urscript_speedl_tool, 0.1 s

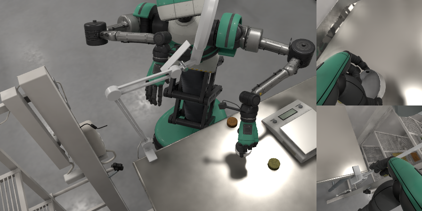R -109 1027 832, 0 100 0, -34 0 -94, 96, tips 15 -12 123, 21 106 124, 4 106 125, -13 107 122, -28 104 102. L 196 1215 658, 0 100 0, 14 1 99, 39, tips 15 -9 124, 15 -83 125, 6 -44 66, -10 -41 59, -21 -41 54. Camera 2170, -10 80 59, 99 12 0

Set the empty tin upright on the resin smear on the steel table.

speedl(in_tool([0.000, 0.000, 0.000, 0.00, 0.00, 0.00]), a=5) # right
rq_move(0) # right
set_thumb([0.000, 0.000, 0.000]) # right
set_index([0.000, 0.000, 0.000]) # right
set_middle([0.000, 0.000, 0.000]) # right
set_ring([0.000, 0.000, 0.000]) # right
set_little([0.000, 0.000, 0.000]) # right
speedl(in_tool([0.045, -0.201, 0.000, 0.00, 0.00, 0.00]), a=5) # left
rq_move(190) # left
set_thumb([0.000, 0.000, 0.000]) # left
set_index([0.000, 0.000, 0.000]) # left
set_middle([0.000, 0.000, 0.000]) # left
set_ring([0.000, 0.000, 0.000]) # left
set_little([0.000, 0.000, 0.000]) # left
